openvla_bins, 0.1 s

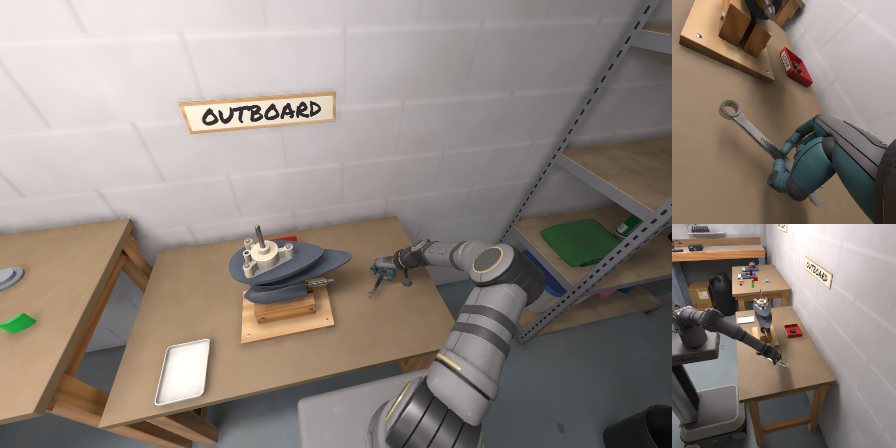R 157 183 928, 0 72 69, -84 -38 39, 3, tips 15 27 90, 15 48 91, 6 36 54. Base. Head -12 44. Camera 816, 0 -72 -69

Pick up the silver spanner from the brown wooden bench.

128 128 128 128 128 128 0 128 128 128 128 128 128 128 128 128 113 115 128 128 128
